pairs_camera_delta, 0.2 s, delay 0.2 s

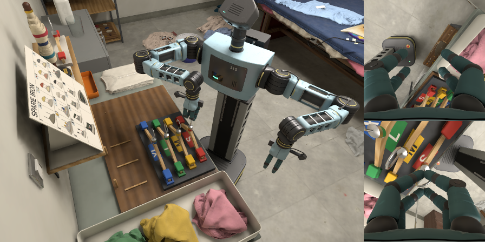R 45 -22 1184, -2 66 75, 44 -66 60, 0, tips 19 -7 130, 19 7 130, -19 6 130, -19 -8 130. L 381 172 1009, -2 66 75, -59 60 -54, 54, tips 18 35 131, 19 -35 131, -19 -34 131, -19 35 131. Base. Camera 1091, 2 -66 -75

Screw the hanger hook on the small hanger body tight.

R: position x=+0 y=-9 z=-9 rotation rx=+1.2 ry=-41.1 rz=-46.3 thumb thumb_x=+0 thumb_y=+1 thumb_z=-1 index index_x=+0 index_y=-4 index_z=-1 middle middle_x=+0 middle_y=-3 middle_z=-2 ring ring_x=+0 ring_y=+3 ring_z=-1 | L: position x=+0 y=+0 z=+0 rotation rx=-0.1 ry=+0.0 rz=+0.0 grip=+1 index index_x=+0 index_y=-1 index_z=+0 middle middle_x=+0 middle_y=+0 middle_z=+0 ring ring_x=+0 ring_y=+0 ring_z=-1 | base forward=+0 left=+0 turn_left=+0.0
